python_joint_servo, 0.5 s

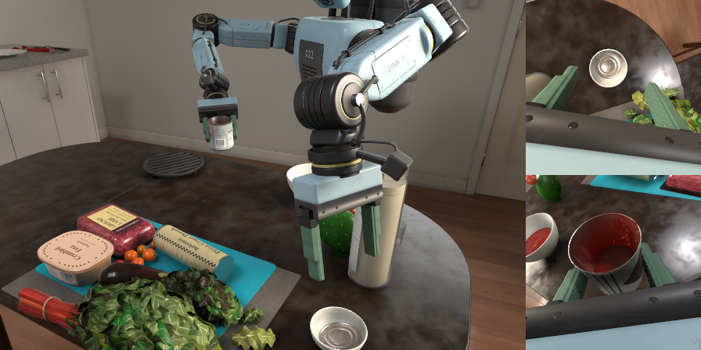R joints 97 30 -118 114 45 -8 47, 410 64 127, 19 84 -51, 97 -25 -5, 64. L joints -50 122 17 56 114 -70 83, 433 686 159, -3 26 -96, 99 14 1, 88. Torso joints 186. Camera 704 1031 483, -36 -83 -43, -92 40 0
right.servo_j([1.695, 0.521, -2.052, 1.993, 0.782, -0.142, 0.826])
right.gripper.move(0.064)
left.servo_j([-0.878, 2.138, 0.295, 0.980, 1.981, -1.223, 1.441])
left.gripper.move(0.088)
torso.move(0.186)

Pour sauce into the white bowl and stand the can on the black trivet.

right.servo_j([1.777, 0.641, -2.245, 1.819, 0.775, 0.109, 0.789])
right.gripper.move(0.054)
